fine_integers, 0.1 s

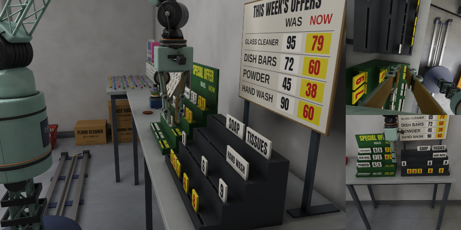R 640 -358 980, 0 2 -100, -100 1 0, 20. Camera 430 -1290 1245, 21 94 -26, 98 -22 0
63959,-35761,97978,-22041,22241,183,2000

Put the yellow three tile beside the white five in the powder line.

62923,-41266,97078,-22117,22351,6,2000
